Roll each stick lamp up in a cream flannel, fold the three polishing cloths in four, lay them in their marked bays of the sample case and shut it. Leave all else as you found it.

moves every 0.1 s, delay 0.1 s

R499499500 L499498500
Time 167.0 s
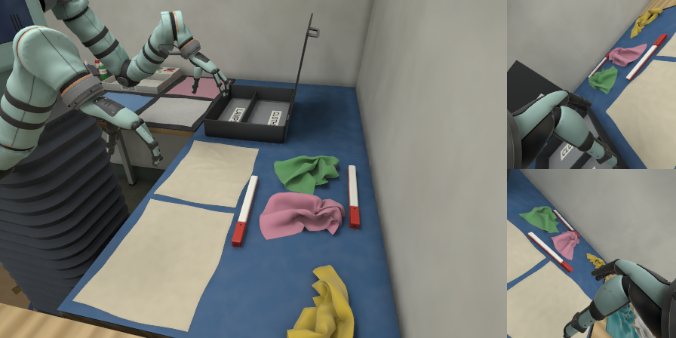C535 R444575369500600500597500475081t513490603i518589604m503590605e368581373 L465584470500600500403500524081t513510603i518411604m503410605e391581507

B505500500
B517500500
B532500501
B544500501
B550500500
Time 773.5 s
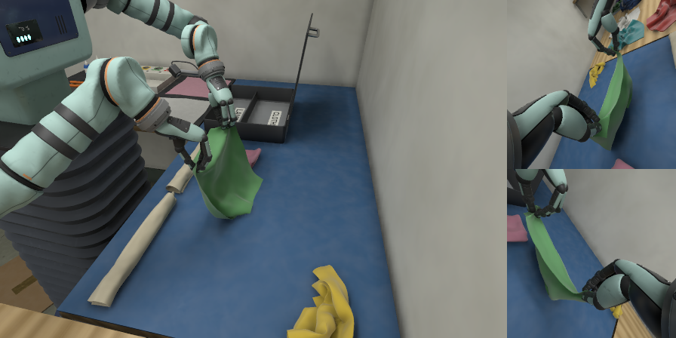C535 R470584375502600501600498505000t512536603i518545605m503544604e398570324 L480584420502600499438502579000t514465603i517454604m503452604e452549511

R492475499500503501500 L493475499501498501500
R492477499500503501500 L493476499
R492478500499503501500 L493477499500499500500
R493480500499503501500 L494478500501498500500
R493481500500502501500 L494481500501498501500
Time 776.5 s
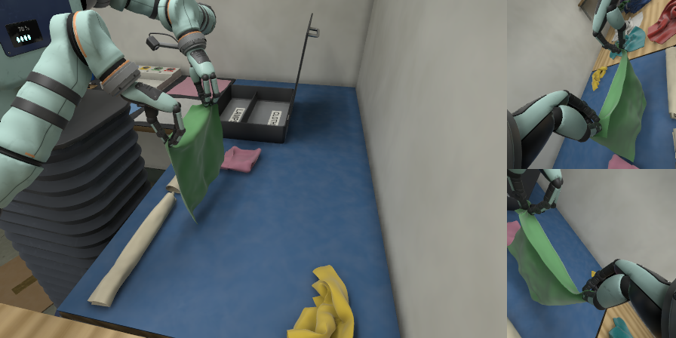C535 R460571375499600500600501496000t512537603i518546605m503544604e402568324 L471571420500600500434500575000t514465603i517454604m503452604e457540510

R502507498 L502507499
R503508498 L503507498
R504508498 L504508498
R505508498 L505508498
R506508498 L506508498
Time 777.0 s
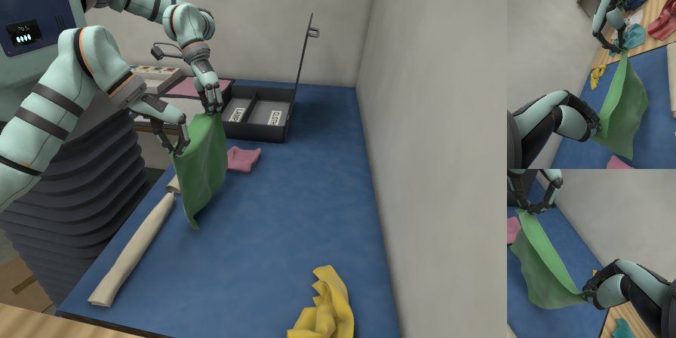C535 R462576374499600500600501496000t512537603i518546605m503544604e399570325 L473576419500600500434500575000t514465603i517454604m503452604e456543510

R506508498 L506509498
R507510497 L507510498
R509511497 L509510497
R511511497 L511511497
R512512497 L513512497
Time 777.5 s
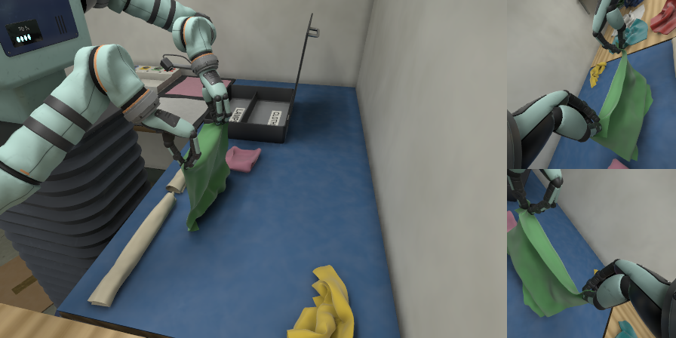C535 R467582372499600500600501496000t512537603i518546605m503544604e398570324 L478582417500600500434500575000t514465603i517454604m503452604e455546508

R514513496 L514513496
R515513496 L515514496
R515513496 L515514496
R515514496 L515513496
R515513496 L515513496
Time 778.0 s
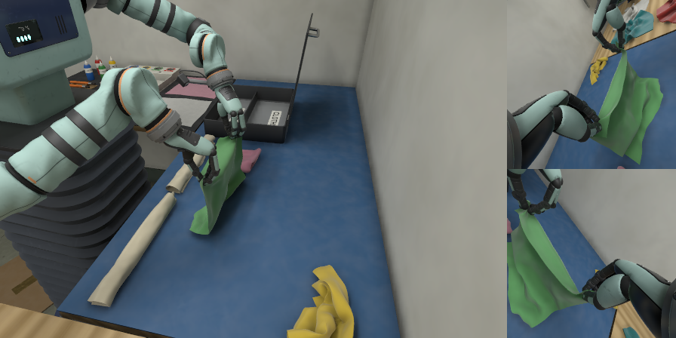C535 R476590370499600500600501496000t512537603i518546605m503544604e399569324 L487590415500600500434500575000t514464603i517454604m503452604e455549505

R515513496 L515513496
R515513496 L515513496
R514513496 L515513496
R514513496 L514513496
R514513495 L514513497
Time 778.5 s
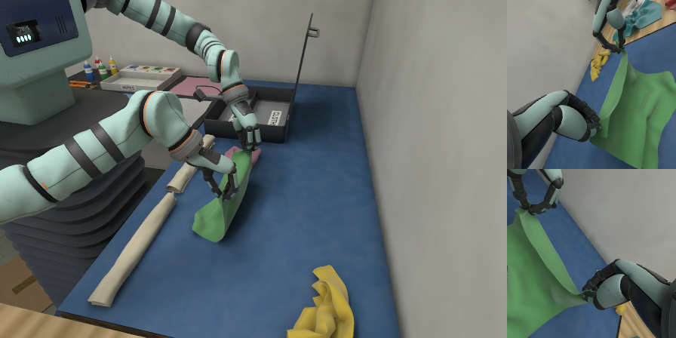C535 R484599368499600500600501496000t512537603i518546605m503544604e402568325 L496599413500600500434500575000t514464603i517454604m503452604e455552500

R514513496 L514513496
R514513496 L514513496
R514512496 L514512496
R514511496 L514511497
R513509496 L513509496
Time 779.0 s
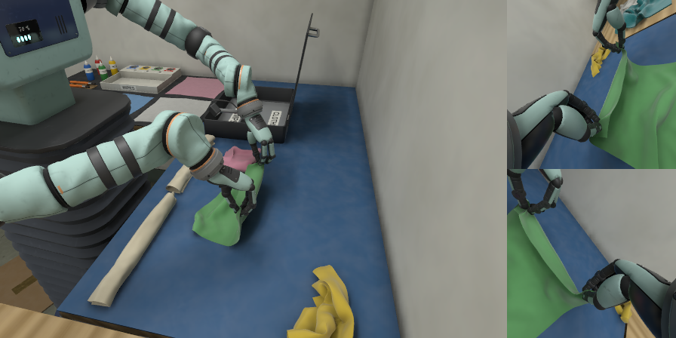C535 R493607365499600500600501496000t512537603i518546605m503544604e406567327 L504607411500600500434500575000t514464603i517454604m503452604e456554494

R513508496 L513508497
R513506497 L513507497
R512505497 L513505497
R513505496 L513504496
R513505496 L513504497
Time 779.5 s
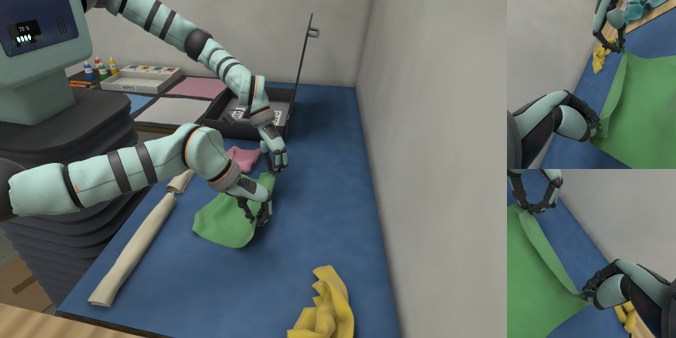C535 R501612363499600500600501496000t512537603i518546605m503544604e411565330 L512612409500600500434500575000t514464603i517454604m503452604e458554488

R513503497 L512504497
R512503497 L512503496
R512503497 L512503497
R511503497 L511502497
R510502497 L510502497
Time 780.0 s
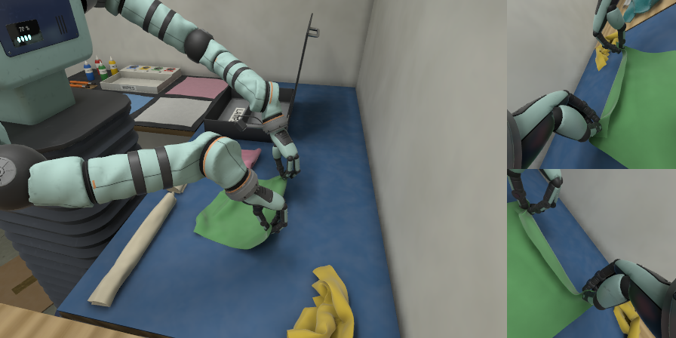C535 R509615361499600500600501496000t512537603i518546605m503544604e417562334 L520615407500600500434500575000t514464603i517454604m503452604e459553480

R508501498 L508502498
R507500498 L507501499
R505501498 L505500498
R502500500 L502500499
R500498500 L500499500
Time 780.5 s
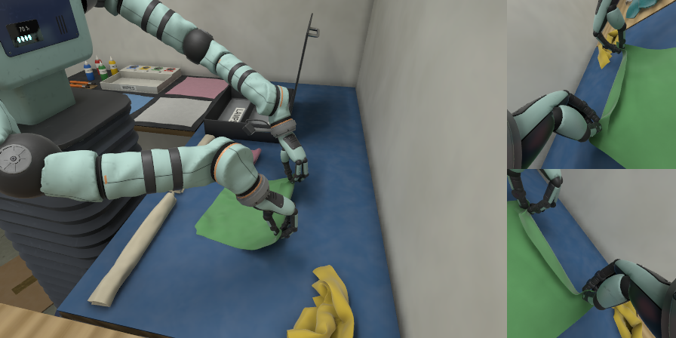C535 R513617360499600500600501496000t512537603i518546605m503544604e421559337 L525616405500600500434500575000t514464603i517454604m503452604e460551473

hold
hold
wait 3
L498497501
hold
hold
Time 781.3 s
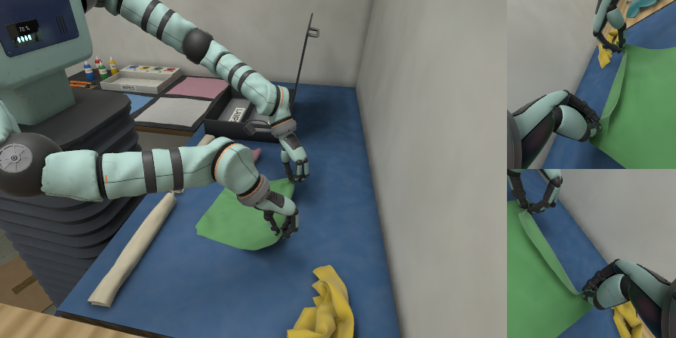C535 R513616360499600500600501496000t512537603i518545605m503544604e421559338 L525616406500600500434500575000t514464603i517454604m503452604e460551473

hold
R500498500500500499500 L499498499
R502499498500500498500 L500499499499500499500
R503499497500500498500 L500499498
R504499497499500497500 L500499497500500499500
R504498497499499497500 L501498497500500498500
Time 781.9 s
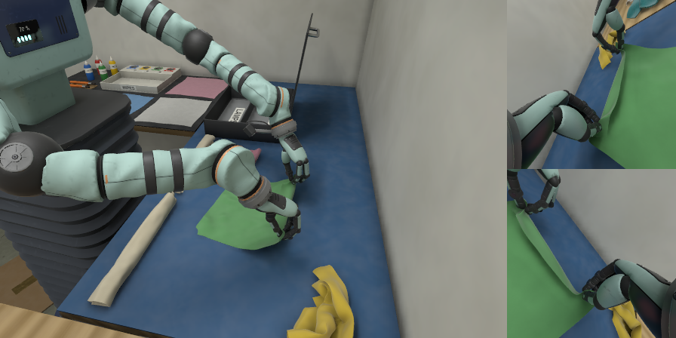C535 R515617359502600500600498496000t512537603i518545605m503544604e421559338 L525617405501600499434501575000t514464603i517454604m503452604e460551472

R504499496499499497500 L501498498499500498500
R504499496499500497500 L500499498499500498500
R504499498500500497500 L500499498
R503499498500500497500 L500499498500500499500
R502498498499500498500
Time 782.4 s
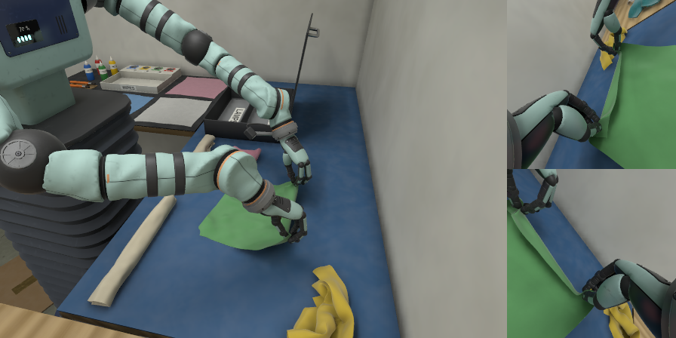C535 R518617357507600499600493497000t512537603i518545605m503544604e422558338 L526617403504600499434504575000t514464603i517454604m503452604e460552471

L499498499500500499500
hold
R499498500
hold
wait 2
R495495502500501500500 L496496502500501501500
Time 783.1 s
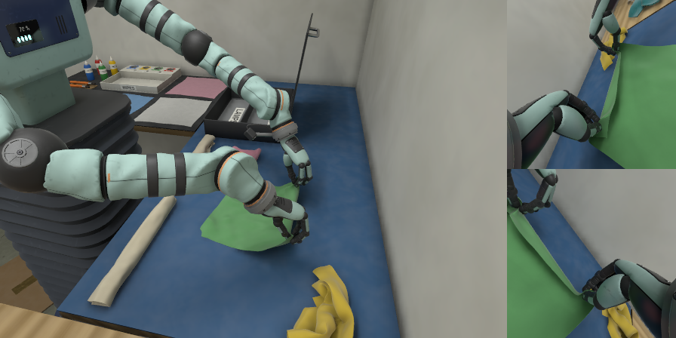C535 R519617357509600498600491497000t512537603i518545605m503544604e422558339 L527617403505600499434504575000t514464603i517454604m503452604e460552470

R490491504 L494493504500502502500
R487489505500502499500 L492491505501502502500
R486487507 L491491506501502503500
R485487507501502500500 L491491506501502503500
R485488507501502500500e492504493 L491491507501502504500
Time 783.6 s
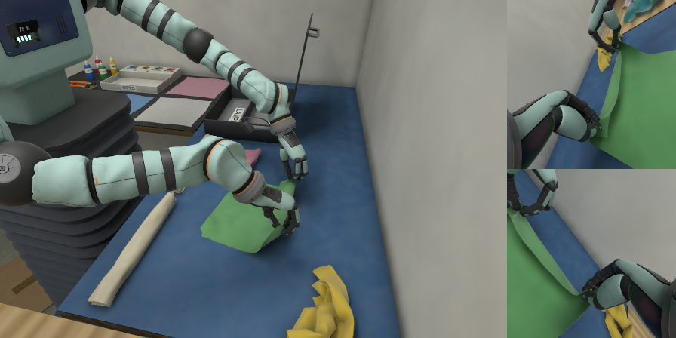C535 R514612359509600498599490494000t512537603i518545605m503544604e418561335 L524614405501600500437501578000t514464603i517454604m503452604e460551474

R485490507500502500500e493504494 L490492506501502504500
R484492507500502501500 L491493506501502504500
R484493508500502500500 L491495505501502504500
R484495507 L491496505501501504500
R484496507500502499500 L490497505501501505500
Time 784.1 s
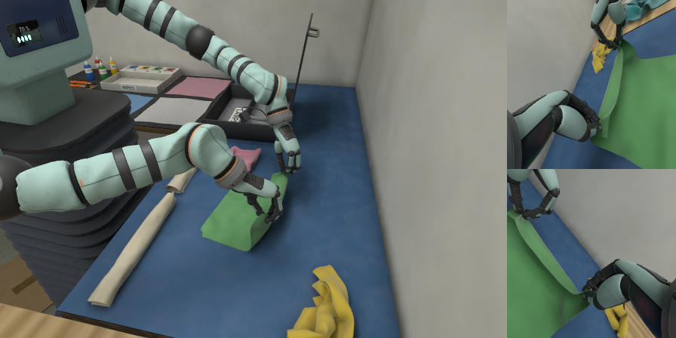C535 R505608363510600498599490490000t512537603i518545605m503544604e412565332 L519611408494600502440495580000t514464603i517453604m503452604e461550479

R484496507500502499500 L490497505501502505500
R484496507500501499500 L490497505501502505500
R483497507500502498500 L490497505501502506500
R482498507500502498500 L490498505501502506500
R482499508499501498500 L489498504501502505500
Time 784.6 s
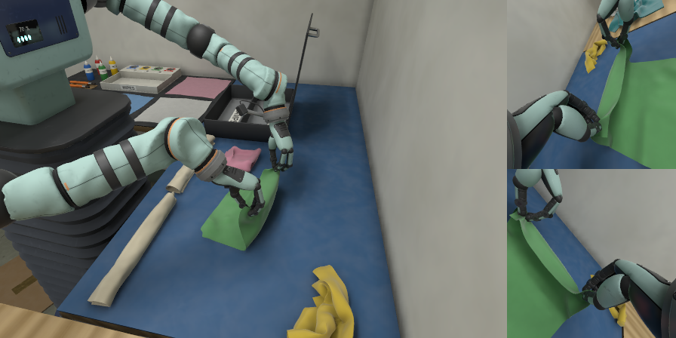C535 R497607367512599497598487487000t512537603i518545605m503544604e405570332 L514610411484599504443487581000t514464603i517453604m503452604e461550482

R482501508499501497500 L488499505501501506500
R481503508500502496500 L487501506501501506500
R480506508499502496500e484509501 L486504506501502506500
R480508508499502495500 L486506506501502507500
R481510507499501495500 L487507506501501506500
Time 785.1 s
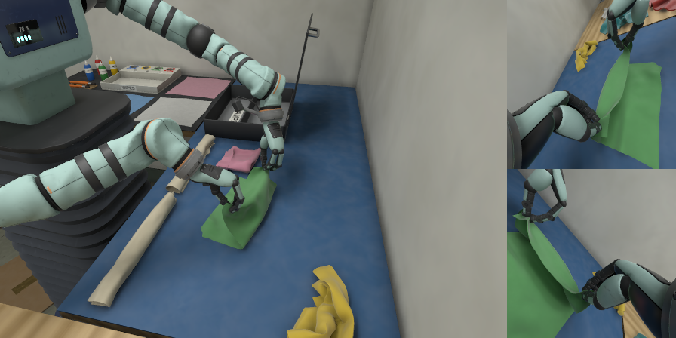C535 R487609371519598495597480484000t512537603i518545605m503544604e396576333 L507612414473596507448480583000t513464603i517453604m503452604e460550485

R483511507499501496500 L487508505501501505500
R485511506499501496500 L489508504501501505500
R487511505499500496500 L491508504501500505500
R489512505499500497500 L491509504502500505500
R490513504499500497500 L492510503502500504500
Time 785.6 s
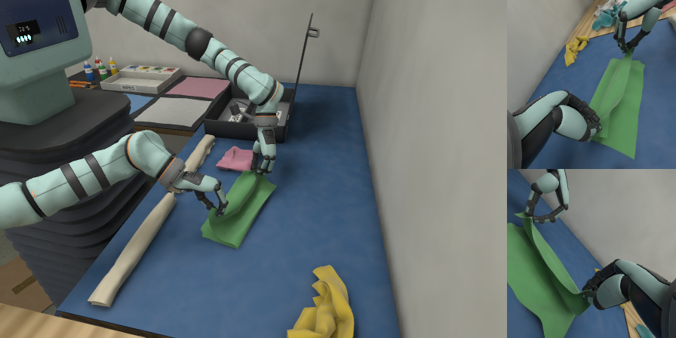C535 R479616374527596493595472483000t512537603i518545605m503544604e387580334 L501617416463593509451473583000t513464603i517453604m503452604e459553485

R491511503500500497500 L493509502501500503500
R492509503500500498500 L494506502500500502500
L497502501500500501500
R498500501 L499500501
R499499500
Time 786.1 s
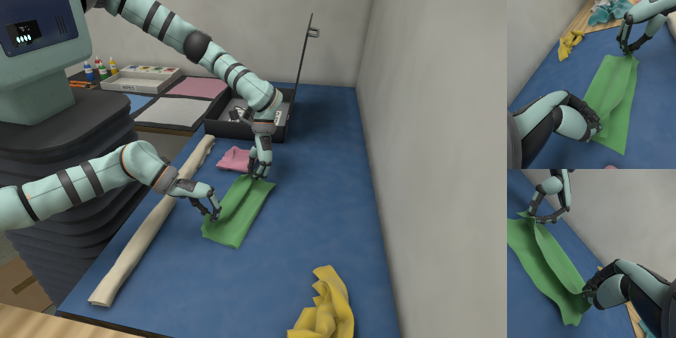C535 R476621376530595493594469483000t512537603i518545605m503544604e382582335 L498621417459591510452470583000t513464603i517453604m503452604e458554484

hold
L499498500
R502496498 L501496499500500499500
R506492497500499501500e510495495 L504492498500500497500
R510488496500499503500 L507490497499499495500
R512486495500499503500 L508489496498499494500
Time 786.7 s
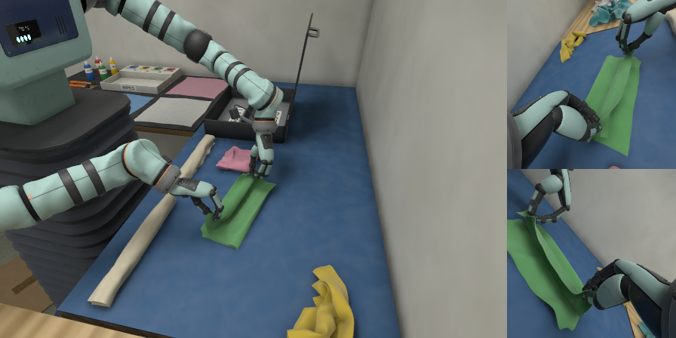C535 R478619375529595493594470484000t512537603i518545605m503544604e384581334 L500620417462592510451471582000t513464603i517453604m503452604e458554484

R513485494501499503500 L509487495499500493500
R514485494501500504500 L510487495499500493500
R514485494500500504500 L510488495498499493500
R514486494501499504500 L510489496498499493500
R514488494501499503500 L509490496499499493500
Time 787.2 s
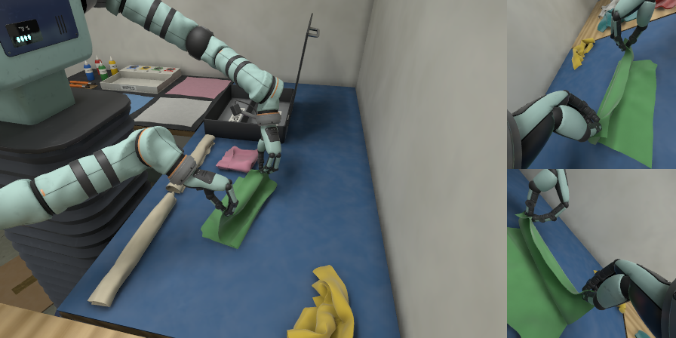C535 R485612372522597494596478485000t512537603i518545605m503544604e392578333 L506614414474596506447480583000t513464603i517453604m503452604e459552485

R514489494501499503500 L509491495499499494500
R514490494501499504500e518489497 L510491495499499494500
R514491493501500504500e518489497 L510492496498499494500
R514491493500500503500 L510493496498499494500
R513492494500499503500 L509494496499498495500
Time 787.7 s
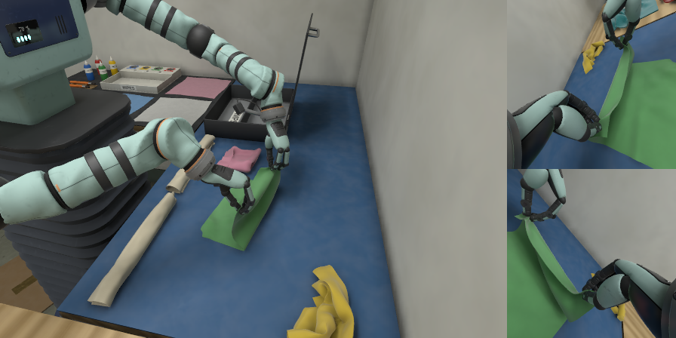C535 R494607368515599496598485485000t512537603i518545605m503544604e401573332 L513610411485599504444488582000t513464603i517453604m503452604e460550484

R511493496501499503500 L507494497499498495500
R509494496501500502500 L506495497499499496500
R505495497500500501500 L503496498
L500497499500500499500
L499498500
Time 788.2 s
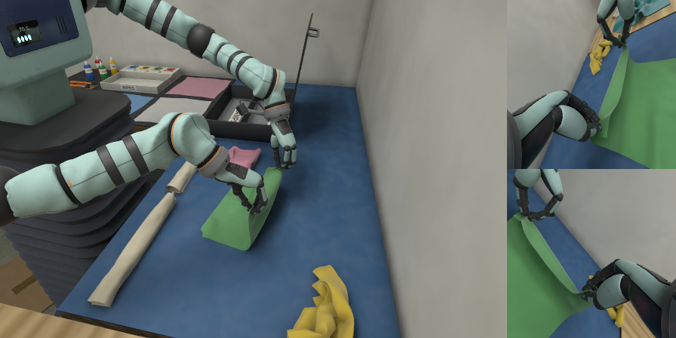C535 R499605366511599497598489486000t512537603i518545605m503544604e407569332 L517608410491600502442493581000t514464603i517453604m503452604e461550483

hold
hold
R494500503 L495499502500500501500
R489502505500500499500 L491501504501501503500
R487503506500500498500 L489502505501502504500
R485504507500500498500 L488502505501501505500
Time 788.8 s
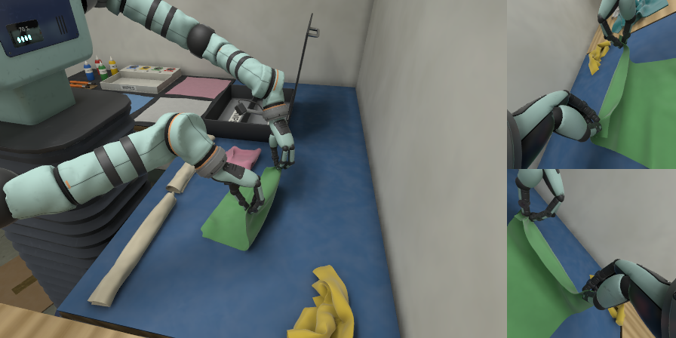C535 R497606367511599497598488486000t512537603i518545605m503544604e405570332 L515609410489599503442492581000t514464603i517453604m503452604e461550484

R486506506500501497500 L489504505501501505500
R487507505499501497500 L489505504501502505500
R487508505499501497500 L490506504501502505500
R488510505499501497500 L490508504501501506500
R489511505499501496500 L490508503501501506500
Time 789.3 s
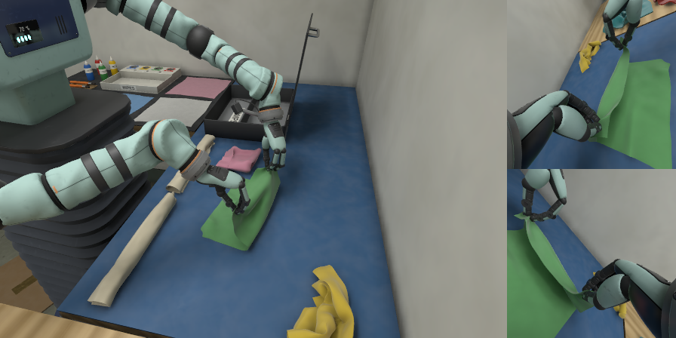C535 R490610370517599496597483485000t512537603i518545605m503544604e398575333 L509612413480598505446485583000t513464603i517453604m503452604e460551485

R488511504500502496500e490505501 L490508504501501505500
R489510504500501497500 L491508504501501504500
R489510504499501497500 L491508503501501504500
R489509504499501497500 L491508503501500505500
R489509504499500497500 L491507503501500504500
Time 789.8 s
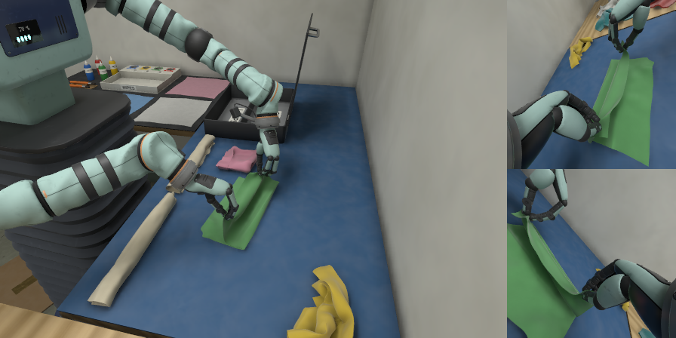C535 R484616372523597494596476483000t512537603i518545605m503544604e392578334 L504618415471595507449478583000t513464603i517453604m503452604e458553484

R489509504499500497500 L492506504501500504500
R489509504499500497500 L492506503501500504500
R490507504 L492506503501500503500
R491507504500500498500 L493506503501500503500
R493506503500500498500 L494505503501500503500
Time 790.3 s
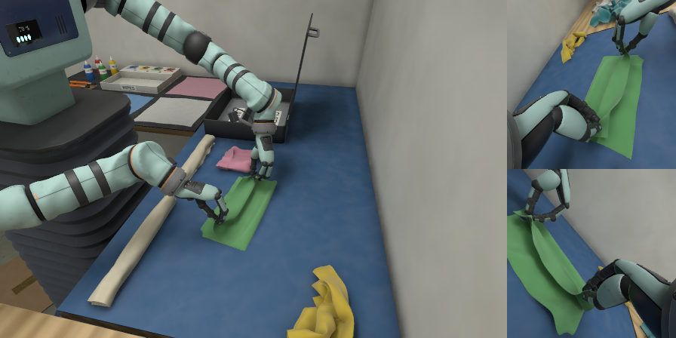C535 R479622374528596493594472483000t512537603i518545605m503544604e386581335 L500622417464593509451473583000t513464603i517453604m503452604e457555484

R494505502 L495503502501500502500
R496502501499500499500 L497501501
hold
hold
hold
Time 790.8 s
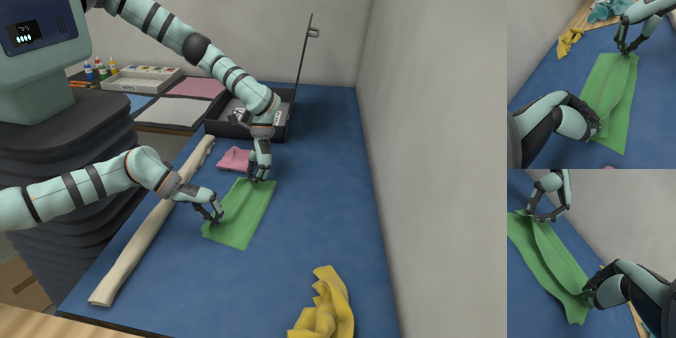C535 R477624375530595492594469483000t512537603i518545605m503544604e383582336 L498624417461591510452470583000t513464603i517453604m503452604e457556483

hold
hold
hold
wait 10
R497500501 L497500501
R494502501 L495501501
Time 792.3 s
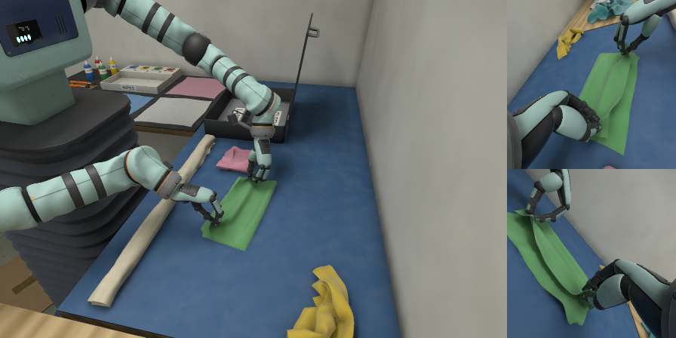C535 R477624375530595492594469483000t512537603i518545605m503544604e384582336 L498624417461591510452470583000t513464603i517453604m503452604e457556483

R493503502 L494502502
R493503502 L494502502
R493503502 L494502502
R495502502 L495502502
R497500501 L497501501500500501500
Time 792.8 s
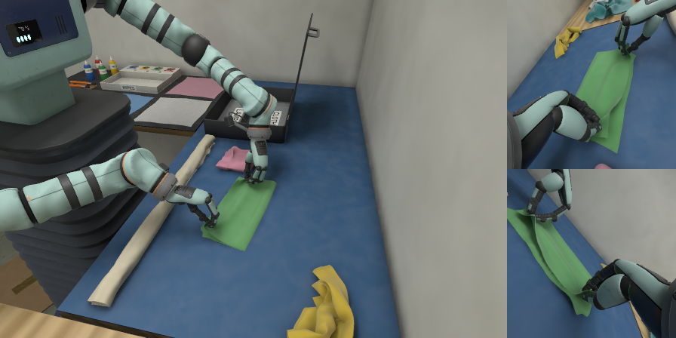C535 R474626376530595492594469483000t512537603i518545605m503544604e381583336 L495626418461592510452471583000t513464603i517453604m503452604e456557485

hold
R499499500
hold
L499498500
Rt502508497i499493497
R498498500t502503499i500497498m501500500 L498498501t500497499i500503499m500501500
Rt501494501i500503500m500504501 L498498502t499505501i500497501m500498501
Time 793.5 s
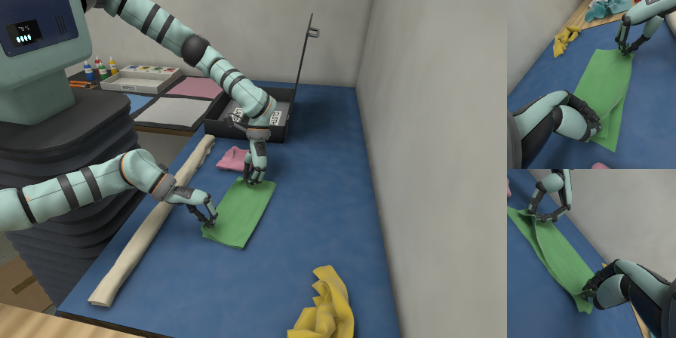C535 R473627377530595492594469483000t512537603i517545605m503544604e380583337 L495626418460591510452470583000t513464603i517453604m503452604e455557485

R498498501t501491502i500504500m500506501 L498498503t499508502i500496501m500497501
R498498501t501489502i500506501m500507501 L497498502t499511502i500493501m500494501
R497498501 L497498502
R497498501t500494500i500505500m500504500 L497497503t500505500
R497498501i500503500m500503500e501499497 L498497503t500504500i500496500m500496500
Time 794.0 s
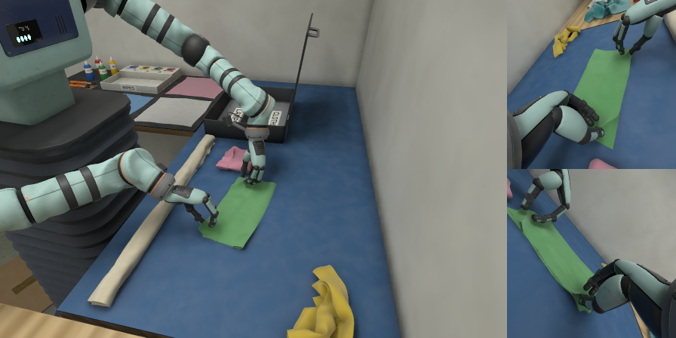C535 R472626377530595492594469483011t513527605i518551605m503552605e380583337 L494626420460591510452470583014t512474605i518447605m503447606e455557487

R496497501t500497500i500503500m500503500 L498498503
R496497501t500497500i500503500m500503500 L498497502t500505500i500495500m500495500
R495496501501500500500t500496500i500504500m500504500 L499495502t500503500i500497500m500497500
R492494501 L499493502t500504500i500497500m500497500
R490492501t500496500i500504500m500504500 L499491502i500498500m500498500
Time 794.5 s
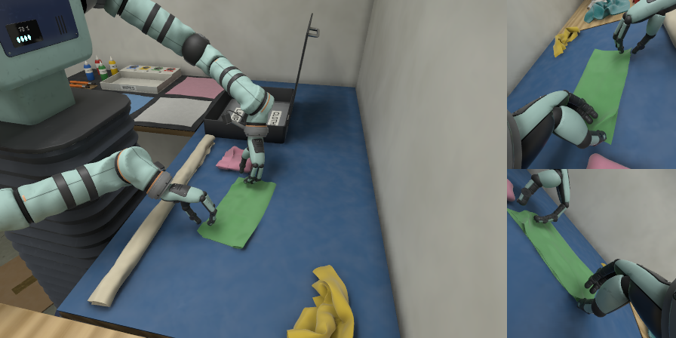C535 R471625377530595493594469483021t513523604i518556605m503556605e379583336 L494625421460591510452470583025t512479605i518442606m503442606e455557489

R490491500 L499489502i500498500
R492490498 L500490502t501502500m500498500
R496490496500499500500 L500493501499501499500
R498491493500498501500 L501495501499504498500i500499500
R499492491500498502500 L502495502498506498500t500501500
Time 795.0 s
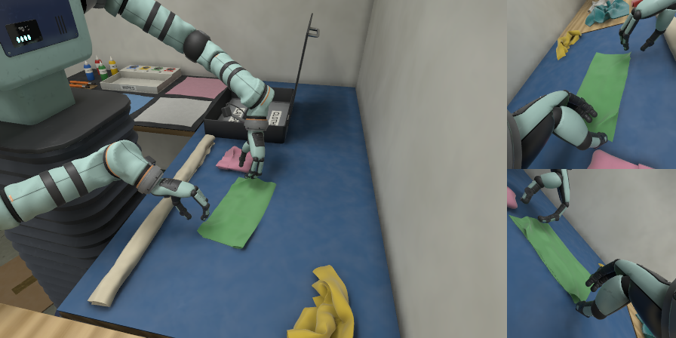C535 R467621377530595493594469484028t513519604i518560605m503560605e375583334 L494621422461592510452471583030t513482605i518439606m503439606e456556492

R499491488500498503500 L502495502497508497500
R499490486500497503500 L502495502496510496500
R500490485501496503500e505489480 L502496502496511496500
R500490484501496504500e506487478 L503496502495513495500
R499490482500496505500t500499500i500501500m500501500 L504496502495514494500t500501500i500499500m500499500
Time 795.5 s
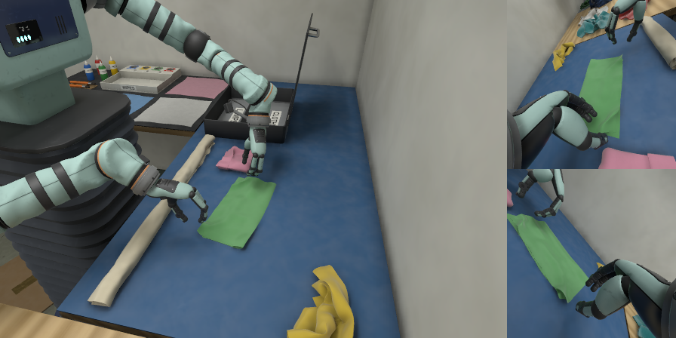C535 R466617370525597495596474489029t513519604i518560605m503560605e376579326 L496619423468594510465478591032t513483605i518439606m503439606e455556492

R500490481500495505500 L504497502495515494500
R500491480501495505500 L504497502494515494500
R500491480501495505500 L504497502494516494500
R500491480501495505500 L504496502494516494500t500501500
R500491481501495505500 L503496502494516494500
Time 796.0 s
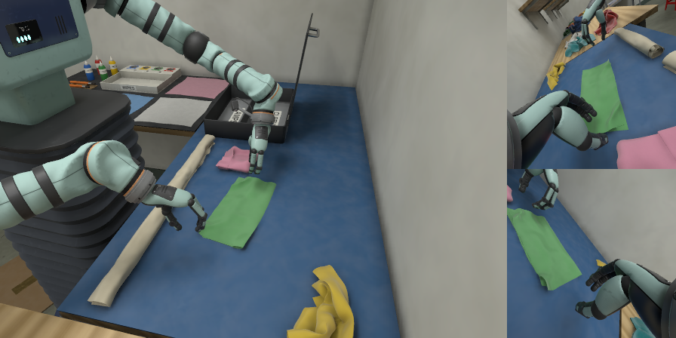C535 R466612360516599498599484498030t512518604i518561605m503561605e378571314 L499618424482598507492491599033t513483605i518438606m503438606e455556491

R500492482500496505500 L504497502495515494500i500499500m501499500
R500492482500496504500 L504498502495514494500
R500493484501496504500 L503497502495513495500
R500493486501496504500 L502497502496512496500
R500494488500497503500t500499500i500501500m500501500 L503497502497510496500t500501500
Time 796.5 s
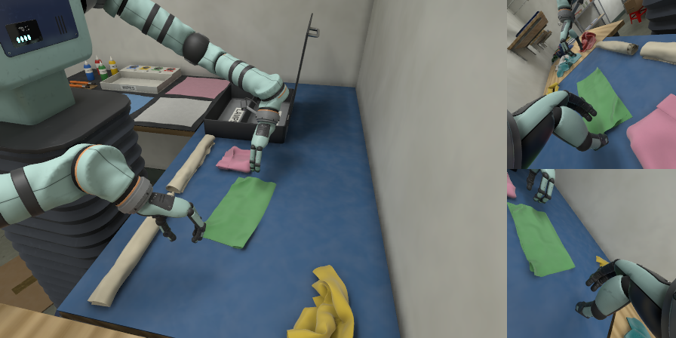C535 R467609349508600500600492506030t512518604i518561605m503561605e380561304 L502618424494600500520501598035t513484605i518437606m504437606e455557489

R500495490500497503500 L502498502497508496500
R499496493 L501498501498506498500
R499497497
hold
R499498501
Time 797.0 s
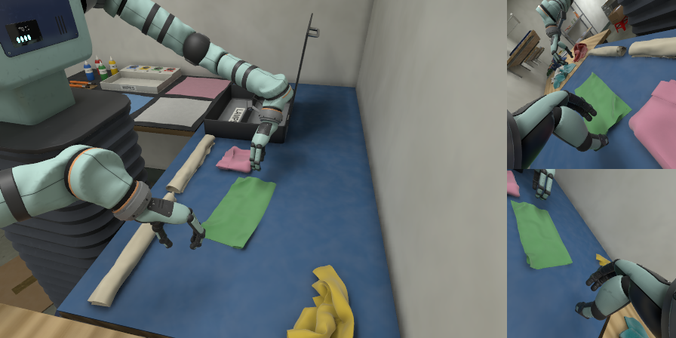C535 R467607344504600501599496510032t512517604i518562605m503562605e381556301 L503617425498600496533504594035t513485605i518437606m504437606e456556487

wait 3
R499499501
hold
hold
L498502499i500499500
L498506496
L498508494500501499500
